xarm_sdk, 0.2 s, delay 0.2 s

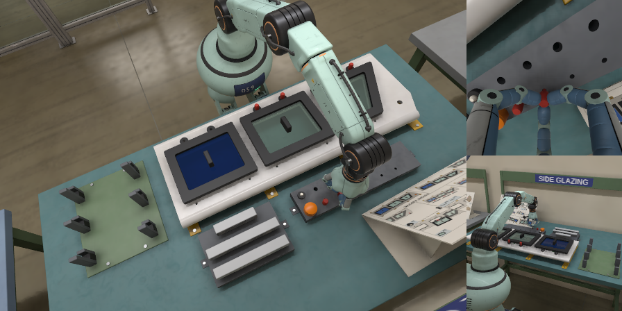R 643 1 44, 0 0 -100, 88 48 0, 11, tips 0 -14 132, 12 6 132, -11 6 132. Base. Camera 809 -328 866, -46 11 -88, 43 90 -11
arm.set_servo_cartesian([642.9, 1.0, 43.8, 179.9, 0.0, 118.5])
arm.set_gripper_position(63)
arm.move_thumb(0.0, -13.8, 131.6)
arm.move_index(11.8, 6.4, 132.1)
arm.move_middle(-11.1, 6.1, 131.9)
base.move(0.0, 0.0, 0.0)

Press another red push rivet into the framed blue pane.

arm.set_servo_cartesian([608.6, -7.1, 106.8, 179.9, 0.0, 118.5])
arm.set_gripper_position(0)
arm.move_thumb(0.0, -5.5, 126.4)
arm.move_index(-0.7, -1.0, 122.9)
arm.move_middle(1.2, -0.5, 122.8)
